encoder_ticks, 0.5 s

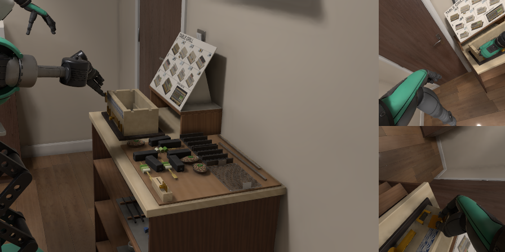R joints 85 -11 -90 64 47 -58 -11, 551 217 941, 59 -28 -76, 18 96 -21, 0, tips 15 36 124, 16 57 125, 7 45 63, -10 43 56, -22 41 51. L joints 78 110 -45 108 104 -78 3, 364 498 1188, 0 0 -100, -100 0 0, 96, tips 15 12 123, 21 -106 124, 4 -106 125, -13 -107 122, -28 -104 102. Torso joints 274. Base. Camera -166 -1660 1525, 51 79 -34, 85 -52 5
3013,1926,1023,2772,2578,1391,1919,0,15,36,124,16,57,125,7,45,63,-10,43,56,-22,41,51,2938,3303,1534,3277,3227,1157,2085,96,15,12,123,21,-106,124,4,-106,125,-13,-107,122,-28,-104,102,274,0,0,2048

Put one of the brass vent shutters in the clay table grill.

3001,1911,1017,2742,2572,1412,1911,0,16,49,120,18,45,121,6,45,63,-10,44,55,-21,41,51,2938,3303,1533,3276,3228,1158,2084,96,15,12,123,21,-106,124,4,-106,125,-13,-107,122,-28,-104,102,274,0,0,2048
